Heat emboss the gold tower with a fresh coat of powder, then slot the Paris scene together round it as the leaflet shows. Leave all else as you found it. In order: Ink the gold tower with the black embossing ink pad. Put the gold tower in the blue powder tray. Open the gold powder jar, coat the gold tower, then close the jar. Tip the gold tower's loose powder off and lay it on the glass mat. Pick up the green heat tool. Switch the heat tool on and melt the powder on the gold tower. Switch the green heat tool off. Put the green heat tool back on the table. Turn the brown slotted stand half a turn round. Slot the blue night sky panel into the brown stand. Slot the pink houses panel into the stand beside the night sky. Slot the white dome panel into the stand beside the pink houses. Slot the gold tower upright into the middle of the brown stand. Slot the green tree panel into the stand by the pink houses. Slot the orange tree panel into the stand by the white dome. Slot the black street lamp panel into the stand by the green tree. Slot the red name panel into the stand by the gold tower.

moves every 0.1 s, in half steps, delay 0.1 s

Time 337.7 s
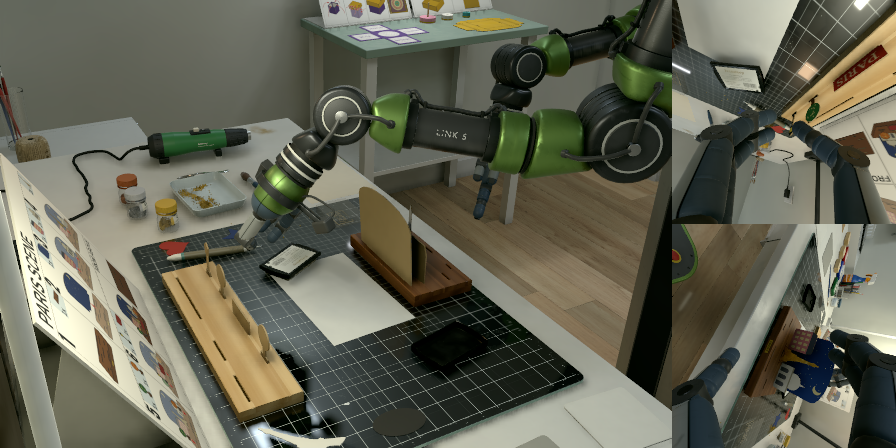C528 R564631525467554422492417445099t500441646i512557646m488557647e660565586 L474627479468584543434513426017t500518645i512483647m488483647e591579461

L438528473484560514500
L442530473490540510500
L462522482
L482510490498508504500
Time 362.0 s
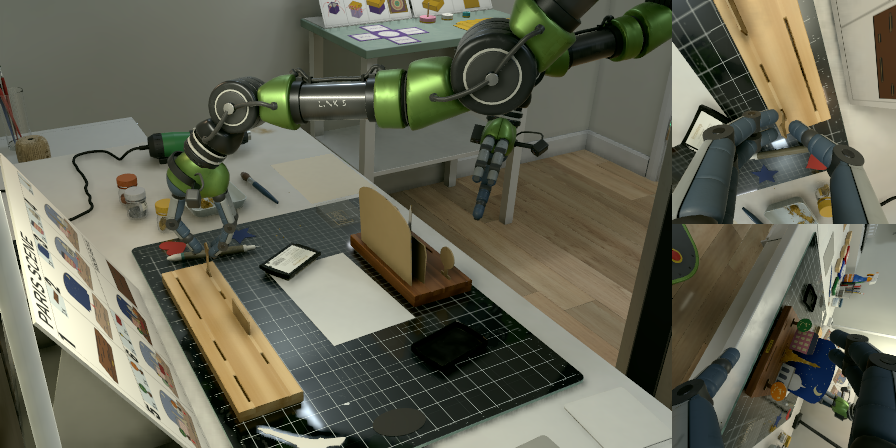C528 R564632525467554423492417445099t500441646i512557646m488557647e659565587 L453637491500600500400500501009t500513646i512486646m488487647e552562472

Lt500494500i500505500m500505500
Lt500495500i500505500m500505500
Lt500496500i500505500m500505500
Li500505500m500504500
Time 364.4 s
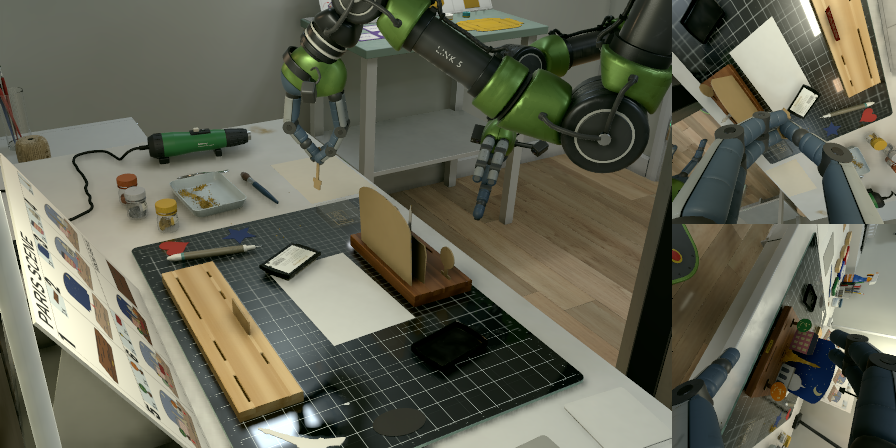C528 R564632525468554423492417445099t500441646i512557646m488557647e659565587 L499599494504600503401503516000t500504645i512495646m488494647e587578465

L654502505504510496500
L654502507502512496500
L650506505502512494500
L638522505502512494500
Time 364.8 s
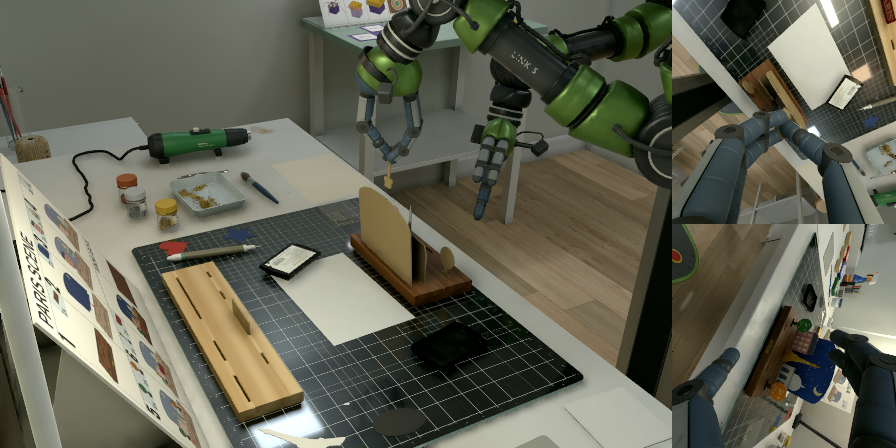C528 R564632525468554423492417445099t500441646i512557646m488557647e659565587 L525599495506600504403504522000t500504645i512495646m488494647e608580459

L620546505504510494500
L586582503504510496500
L552610502502508496500m500506497
L524628500502506496500
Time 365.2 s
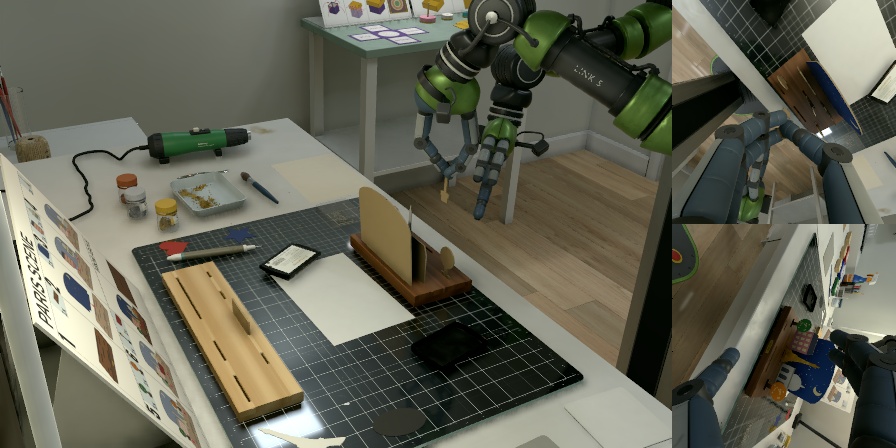C528 R564632525467554423492417445099t500441646i512557646m488557647e659565587 L545608496508600506404506529000t500504645i512495646m488494647e627578448

L510628500
L502606500
L502578500
L500542500
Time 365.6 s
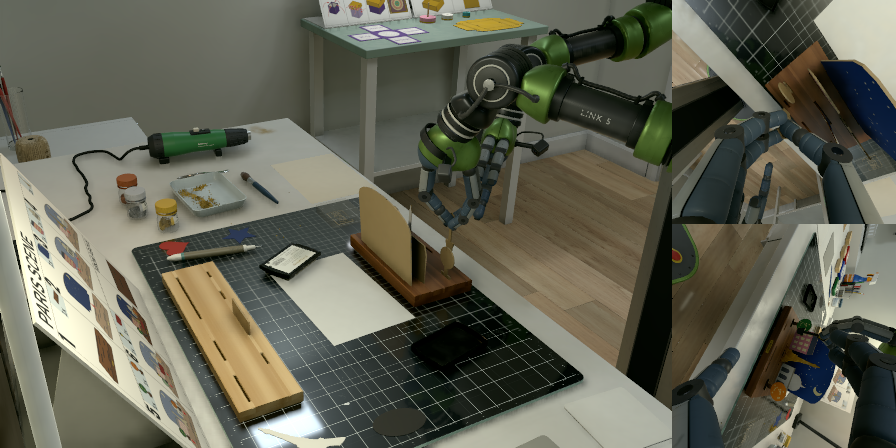C528 R564632525467554423492417445099t500441646i512557646m488557647e659565587 L546629496510599506405508530000t500504645i512495646m488494647e632576445

L502518498
hold
hold
L500500500
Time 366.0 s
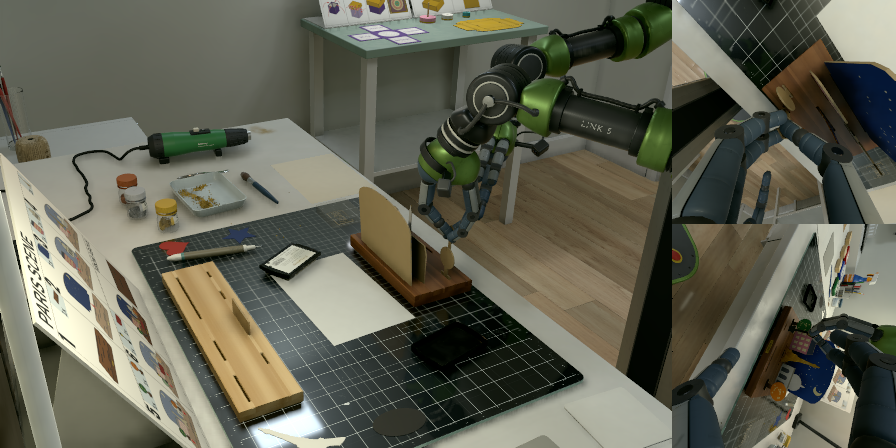C528 R564632525467554423492417445099t500441646i512557646m488557647e659565587 L547633496510599506405508530000t500504645i512495646m488494647e632576444

hold
hold
hold
L498500502
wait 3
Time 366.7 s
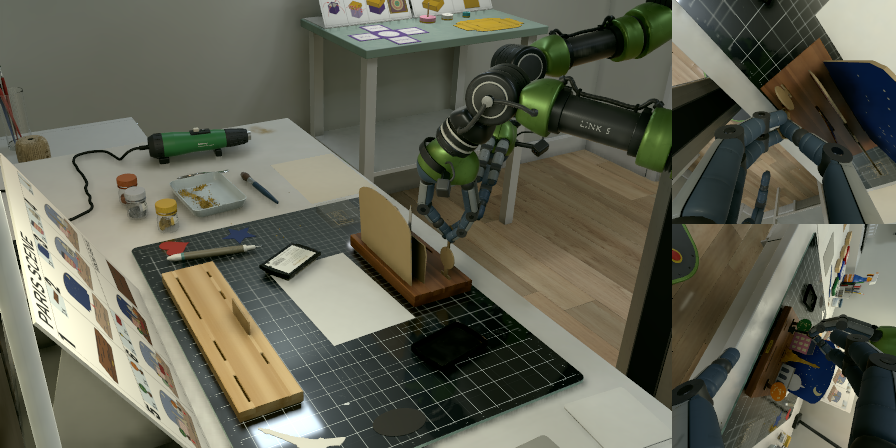C528 R564632525467554423492417445099t500441646i512557646m488557647e659565587 L546633496510599506405508530000t500504645i512495646m488494647e632576445

L502506500498500500500
L504512502
hold
hold
hold
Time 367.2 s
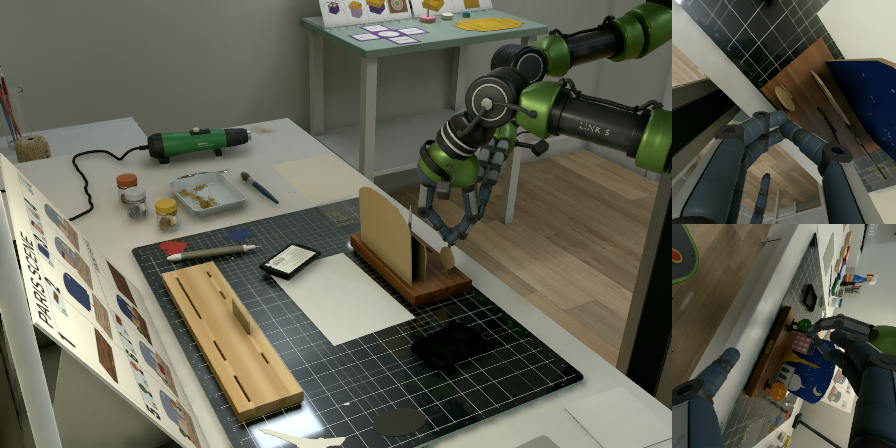C528 R564632525467554423492417445099t500441646i512557646m488557647e659565587 L547634497510599505405508530000t500504645i512495646m488494647e632576444

hold
L502500500
L502502500500502500500
hold
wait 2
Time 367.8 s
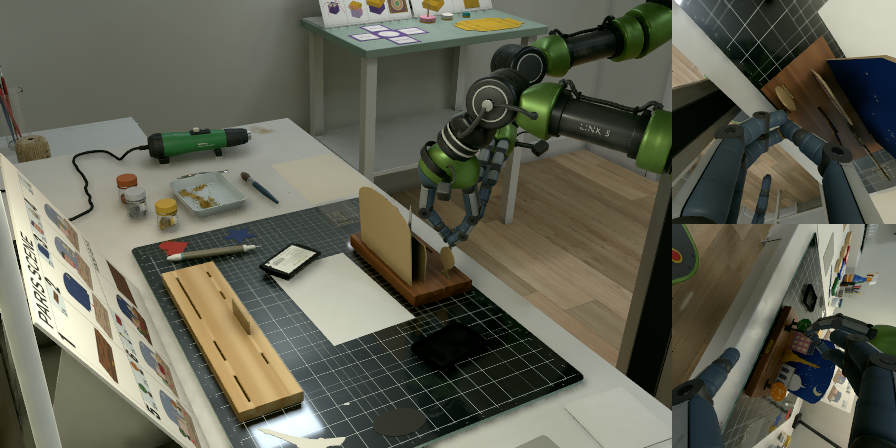C528 R564632525467554423492417445099t500441646i512557646m488557647e659565587 L547635497510599505405508531000t500504645i512495646m488494647e632576444

hold
L500502498
L500506498
L500510498
L500512500
L502512500
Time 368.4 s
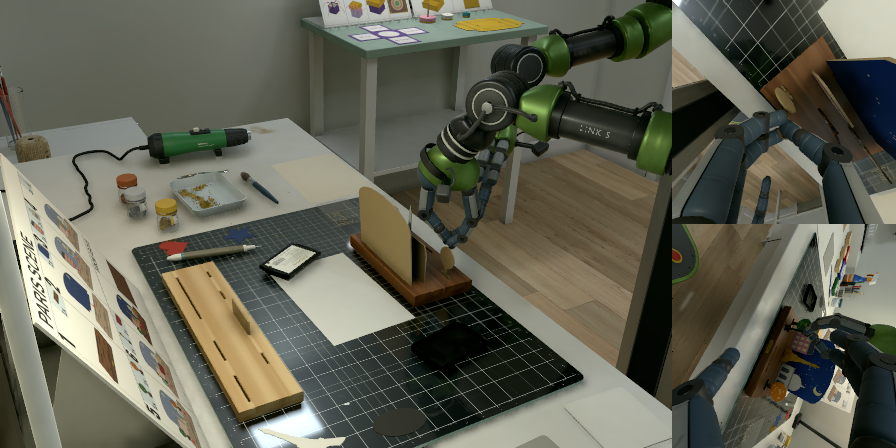C528 R564632525467554423492417445099t500441646i512557646m488557647e659565587 L547635497510599505405508531000t500504645i512495646m488494646e632576444

L500512500
hold
hold
hold
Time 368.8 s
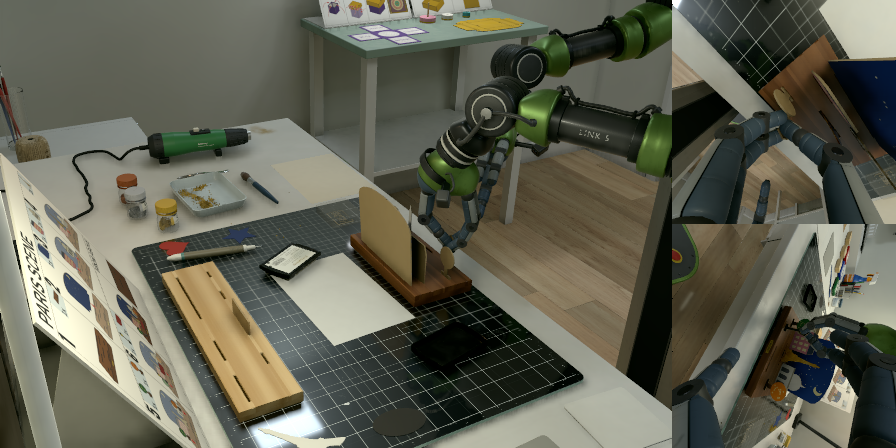C528 R564632525467554423492417445099t500441646i512557646m488557647e659565587 L547637497510599505405508531000t500504645i512495646m488494646e632576444

Lt500497499m500505498
Lt500499500i500501500m500502500
Lt500501500i500499500m500499500
Lt500502500i500498500m500498500
Lt500504500i500496500m500496500
Lt500505500i500495500m500495500
Lt500510500i500493501m500492500
Lt500508500m500495500
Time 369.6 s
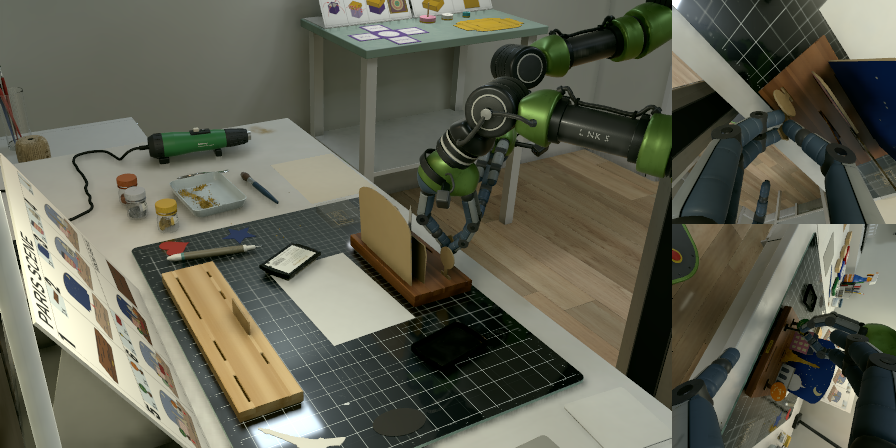C528 R564632525467554423492417445099t500441646i512557646m488557647e659565587 L547637496510599505405508531000t500508645i512491646m488491647e632576444

Li500496500
Li500498500
hold
L500498500
L500494500
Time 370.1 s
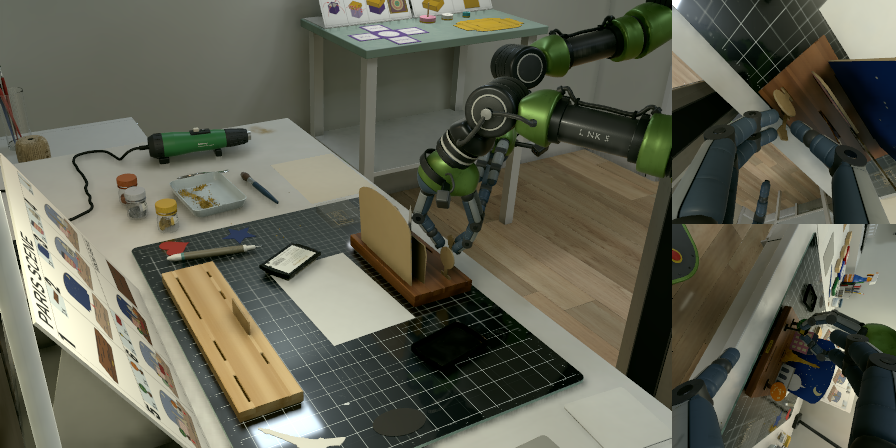C528 R564632525467554423492417445099t500441646i512557646m488557647e659565587 L547637497510599505405508531013t500516645i512486647m488486647e632576444

L500482500
L500464498t500501500i500498500m500498500
L498432498
L496406496498498500500m500499500
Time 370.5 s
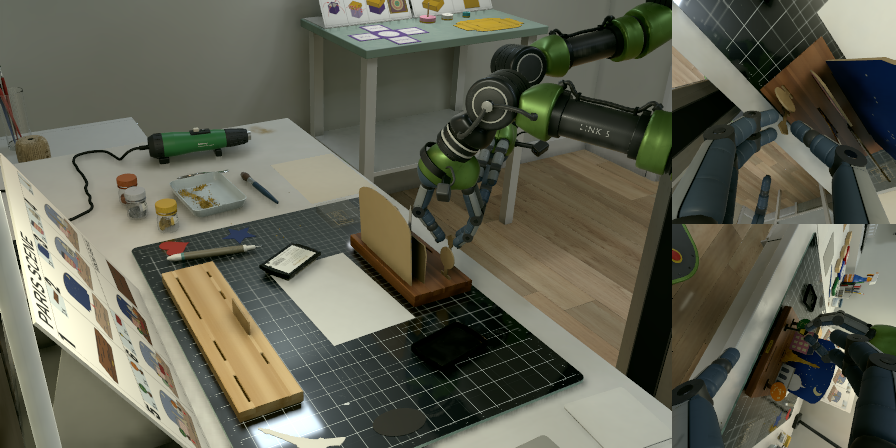C528 R564632525467554423492417445099t500441646i512557646m488557647e659565587 L547634496510599505405508531014t500516645i512485647m488485647e632576444

L482392492498492500500
L464396486498486500500
L432424471498476502500
L402454459496468502500
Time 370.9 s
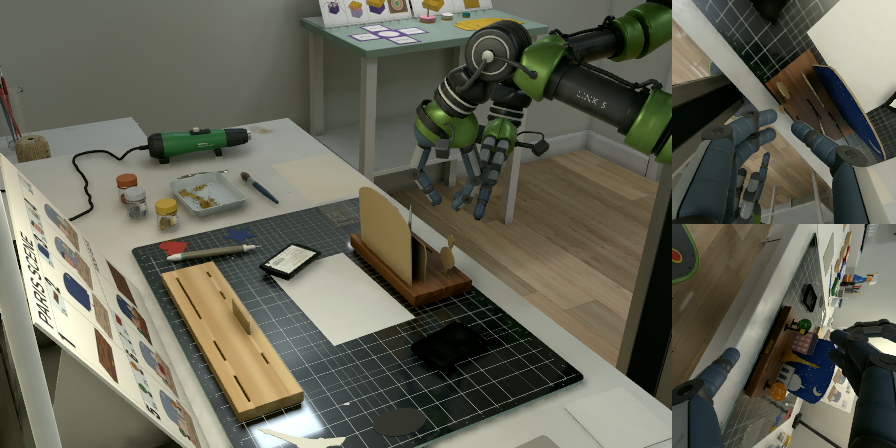C528 R564632525467554423492417445099t500441646i512557646m488557647e659565587 L543616495509599505404508526015t500517645i512484647m488484647e630577446

L380486449494462502500
L369506445494460504500
L367524443494460504500
L367538443494460506500
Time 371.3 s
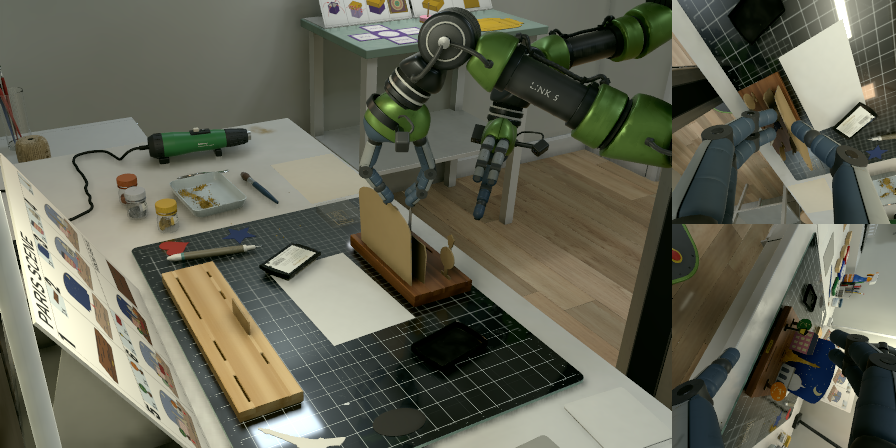C528 R564632525467554423492417445099t500441646i512557646m488557647e659565587 L523613486507600504400507504015t500517645i512484647m488484647e617580455

L369548443494458506500
L371556445494458506500
L371558445494458506500
L371560445494460506500
